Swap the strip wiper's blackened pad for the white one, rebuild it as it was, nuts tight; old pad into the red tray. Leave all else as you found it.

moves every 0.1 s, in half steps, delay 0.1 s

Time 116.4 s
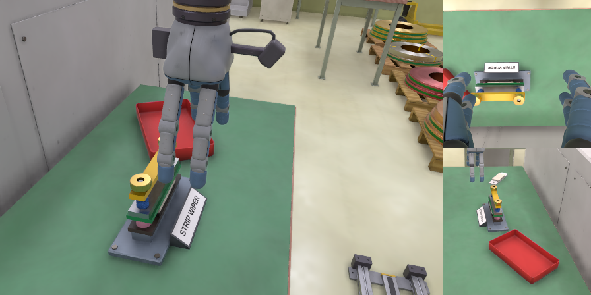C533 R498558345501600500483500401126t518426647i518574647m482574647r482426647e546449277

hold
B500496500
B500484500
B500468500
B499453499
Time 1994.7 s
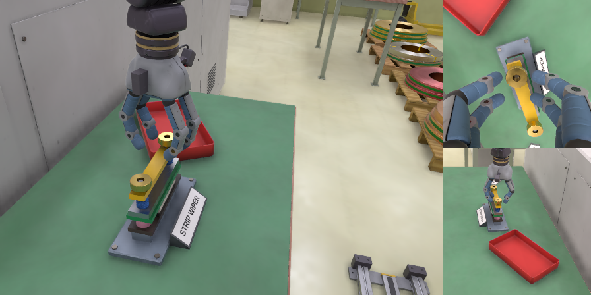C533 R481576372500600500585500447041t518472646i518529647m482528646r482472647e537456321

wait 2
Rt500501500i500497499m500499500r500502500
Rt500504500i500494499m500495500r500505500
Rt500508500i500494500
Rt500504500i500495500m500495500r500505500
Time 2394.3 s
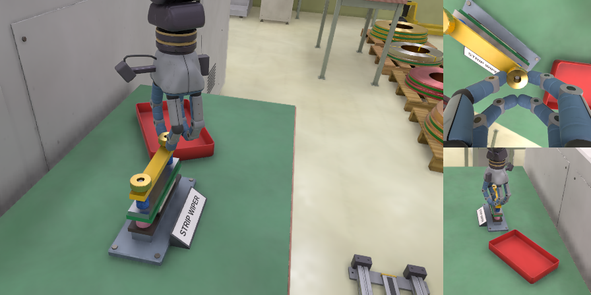C533 R487576378500600500443500582024t519481646i518520646m482507642r482493642e539456324

R487500510502396500500
R485500508502386500500i500486496
R485498508502384500500t499508497i500489497m500502500r500498501
R482500504500384500500t499507497i500491497m500503500r500497501
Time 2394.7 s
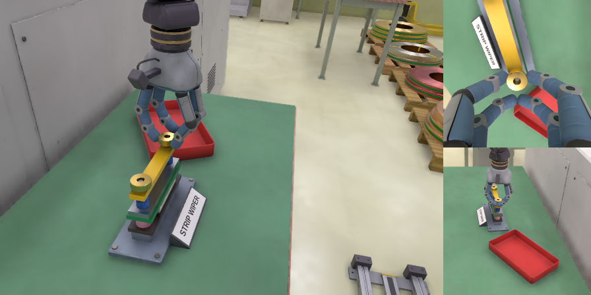C533 R484576380500600500403500525024t519480647i518520646m482507643r482492642e537457325

R482500500500384502500t499506498i500492498m500504501r500496502
R482500498502384502500i500493498m500504501
R485500494502384500500t499510497i500489497m500499500r500501500
R485500490502384500500t499513496i500486495m500494498r500506498
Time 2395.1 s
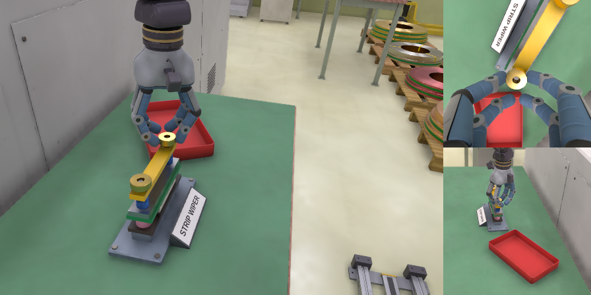C533 R481576379500600500415500447025t519479647i518520646m482511644r482489644e536458325

R488500485500384500500t500511497i500488496m500496499r500504499
R492498483500386502500i500487496r500503499
R492500485500386502500t499510496i501490496m500501500r500499500
R498500482502384500500t499506498i501495499m500507502r500493502
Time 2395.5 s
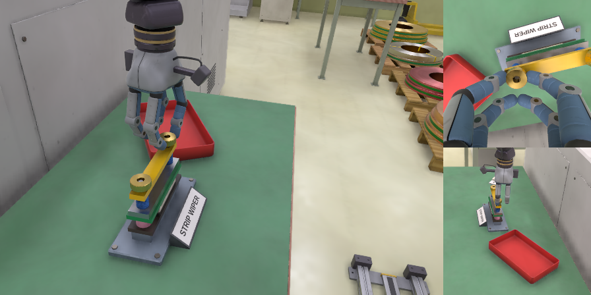C533 R479576377500600500479500402024t519479647i518520646m482508643r482492643e535458324

R498500482502388500500t499505498i501496499
R504500483500406500500i501496499m500507502r500493502
R505500489500430500500t499506498i501495499m500502501r500498501
R503500494500460500500t500508498i501493498m500499500r500501500
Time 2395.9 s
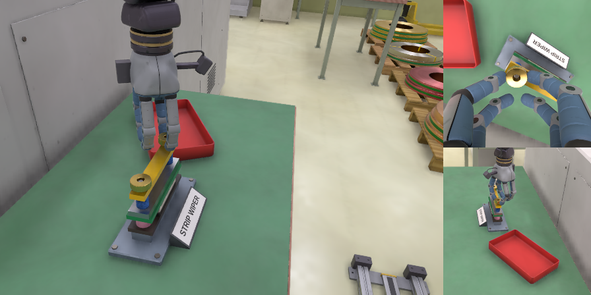C533 R479576374500600500548500412026t519479647i518521647m482514645r482486645e536457322

Rt500509497i501491497m500496499r500504499
Rt500507498i501493498m500499500r500501500
Rt499508497i501492497m500498499r500502499
Rt500506498i501493498
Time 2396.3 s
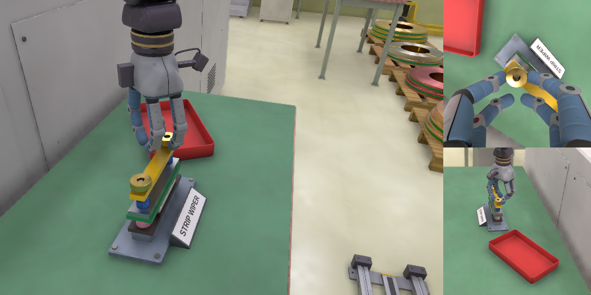C533 R479576373500600500558500419025t519480647i518520646m482512644r482488644e536457322

R500500500500506500500t500502500i500498500
R500500502500514500500t500499500i500501500m500501500r500499500
R498500504500528500500m500502501r500498501
R497500506500546500500t500499500i500501500
R497500510500574500500i500501500m500503501r500497501
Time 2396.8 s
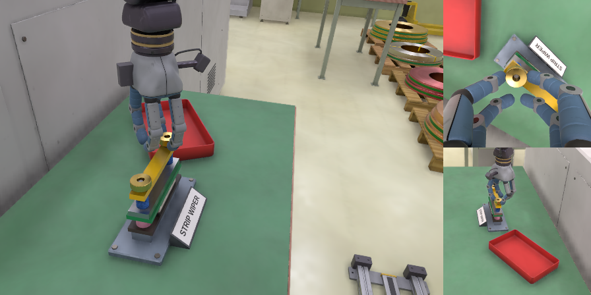C533 R479576374500600500546500411028t519478647i518522647m482513644r482487644e536457323

R498500514498598500500t500497500i500503500m500504500r500496500
R500500518498612500500t500494499i500507500m500510501r500489501
R502500518498616500500t500493499m500512501r500488501
R506500517500616500500t500497500i500504500m500510502
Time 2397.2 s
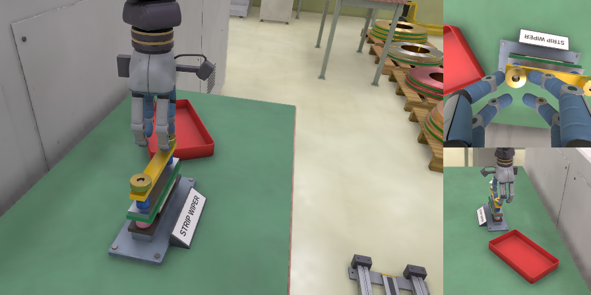C533 R479576376500600500490500401033t519475647i518524647m482517645r482483645e535458324

R510502515500616500500m500507501r500494501
R514500513500616500500t500501500
R515500510498616500500r500498501
R515500506498616500500
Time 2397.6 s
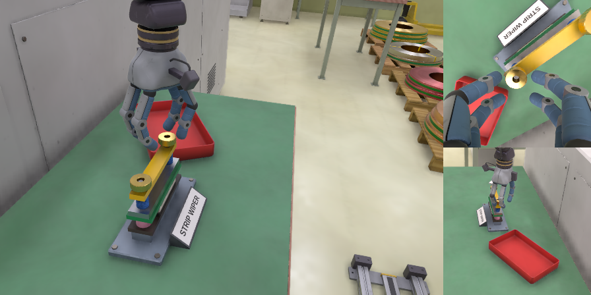C533 R481576379500600500421500439041t519471647i518528647m482527646r482474646e536458325

R516502502498616498500r500499500
R518500500498616498500
R518500498500616500500
R515500494500616500500
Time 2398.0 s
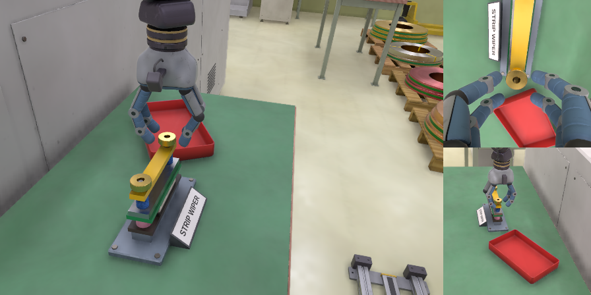C533 R484576380500600500403500526040t519472647i518528647m482528646r482472646e538457325

R515500488500616500500
R511500487498616500500
R508500485498616500500
R506502483498616500500
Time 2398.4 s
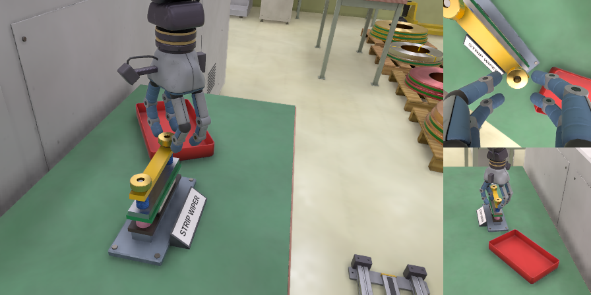C533 R487576378500600500452500588040t519472647i518528647m482528646r482472646e540456324

R504500481500616500500
R498500482500616498500
R494500485498616498500
R490500485498616500500
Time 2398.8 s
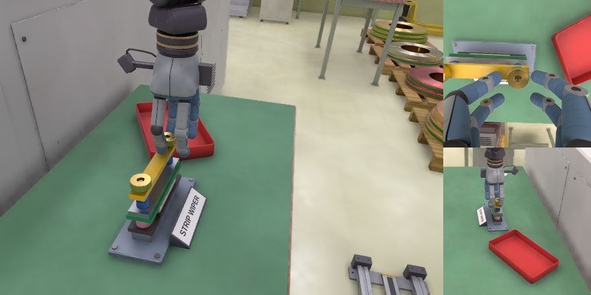C533 R487576374500600500531500595040t519472647i518528647m482528646r482472646e540455322

R490500485500616500500
R486500487500616500500
R485500492498616500500
R483500496498616500500
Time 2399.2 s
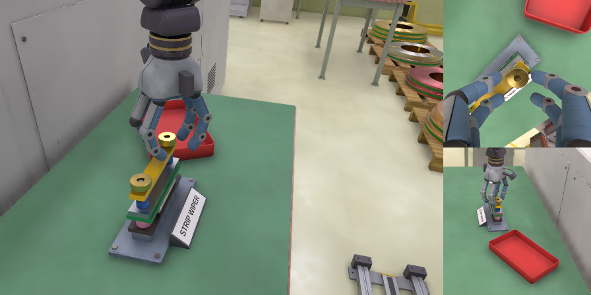C533 R485576372500600500590500543040t519472647i518528647m482528646r482472646e539455321

R482500500500616500500
R482500502500616500500
R484500504498608500500
R490500503498570500500
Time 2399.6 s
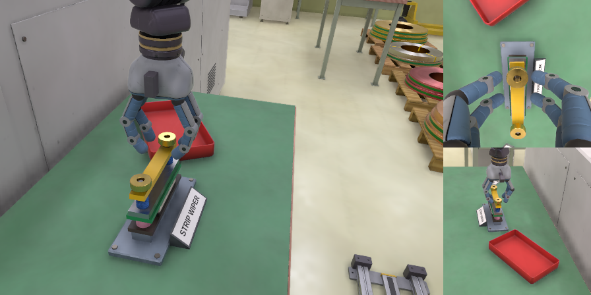C533 R482576372500600500596500473040t519472647i518528647m482528646r482472646e538456321

R496500502500530500500
hold
hold
Rt500502500i500498500m500499500r500501500
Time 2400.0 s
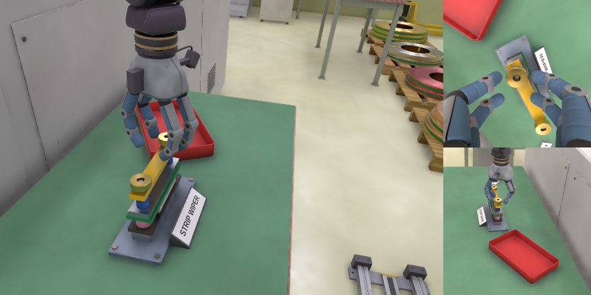C533 R481576372500600500583501444040t519472647i518528647m482528646r482472646e537456321

Rt500505500i500495500m500495500r500505500
Rt500508500m500492500
Rt500505500i500495500m500496500r500505500
Rt500505500i500495500m500496500r500505500
Rt499500500i500495500m500496500r500505500
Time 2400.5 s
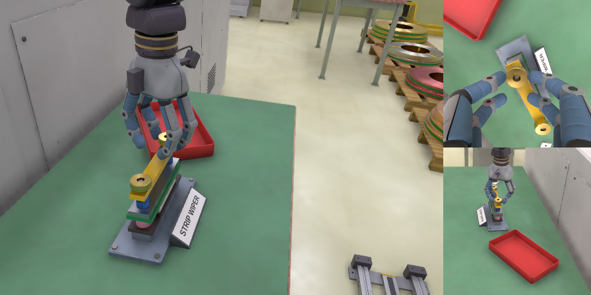C533 R481576372500600500583501445029t519478647i518523647m482522646r482477646e537456321

Rt500502499i500497499m500498499r500502499
Rt500506498i500492497m500493498r500507498
Rt500511496i500486494m500488495r500512495
Rt500512496i500484494m500486495r500513495
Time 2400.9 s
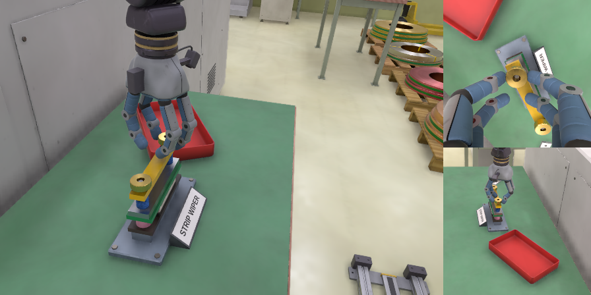C533 R481576372500600500583501445026t519479646i518521646m482517645r482483645e537456321

R500500500500498500500t500513496i500483494r500510496
R502500500500490500500
R504500498500478500500m500498500r500502500
R506500497500460500500r500502500
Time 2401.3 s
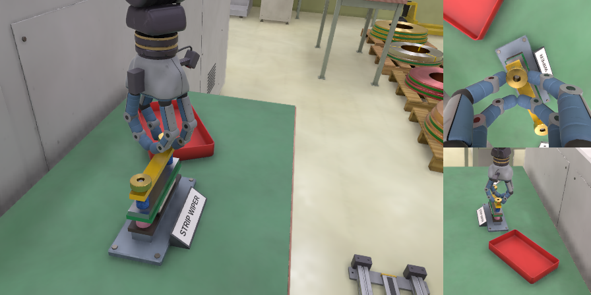C533 R481576372499600500586501449024t519480646i518520646m482507641r482493641e537456321

R510500497500440500500
R514498496500414500500
R516498498502394500500t499511496i500485495m500499500r500501500
R516500502502382500500t499511496i500486495m500500501r500499500
